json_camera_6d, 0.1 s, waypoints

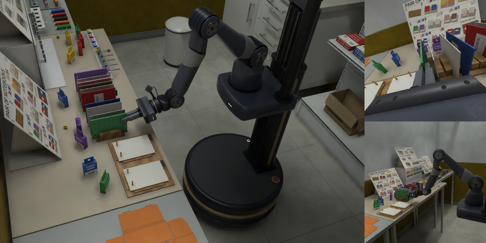R -236 -11 1602, -91 39 -14, -38 -65 66, 5. Base. Camera 1182, 7 -73 -68
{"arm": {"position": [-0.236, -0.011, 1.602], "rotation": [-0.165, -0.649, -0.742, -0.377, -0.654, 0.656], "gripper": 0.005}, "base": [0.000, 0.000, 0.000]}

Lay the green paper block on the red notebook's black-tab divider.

{"arm": {"position": [-0.212, -0.035, 1.592], "rotation": [-0.176, -0.652, -0.737, -0.368, -0.651, 0.664], "gripper": 0.000}, "base": [0.000, 0.000, 0.000]}
